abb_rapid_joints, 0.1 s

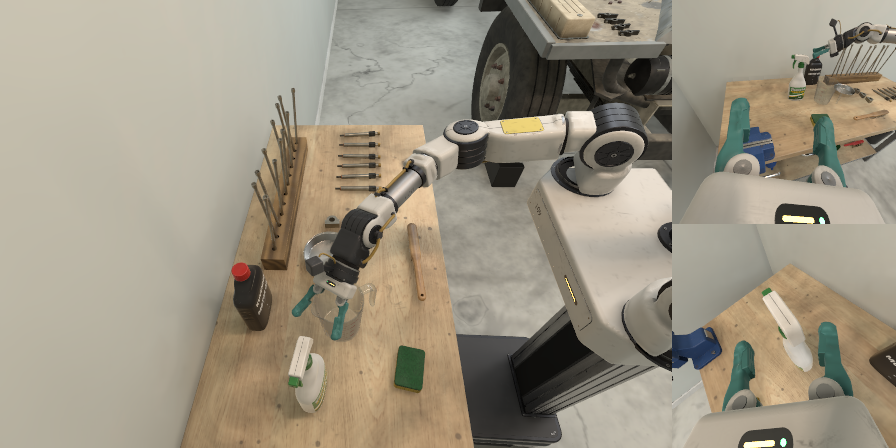R joints 14 99 91 65 99 -29 -20, 630 164 1186, 42 76 -50, 88 -48 0, 72. L joints 120 37 20 119 -126 -86 -163, 178 467 1250, 94 -30 -14, -32 -93 -18, 72. Torso joints 895. Camera 550 422 1801, 7 -62 -78, -100 -6 -5
T_ROB_R: MoveAbsJ [13.8,99.1,91.2,65.3,98.7,-28.5,-20.3], vmax, fine, tool0;
T_ROB_R: g_MoveTo 72.0;
T_ROB_L: MoveAbsJ [119.5,37.4,20.4,119.0,-126.3,-86.1,-162.7], vmax, fine, tool0;
T_ROB_L: g_MoveTo 72.0;
Set_torso [895.3];

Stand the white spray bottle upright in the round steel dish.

T_ROB_R: MoveAbsJ [10.6,100.2,92.4,60.8,100.0,-28.8,-23.3], vmax, fine, tool0;
T_ROB_L: MoveAbsJ [119.5,37.5,20.4,118.9,-126.3,-86.1,-162.7], vmax, fine, tool0;
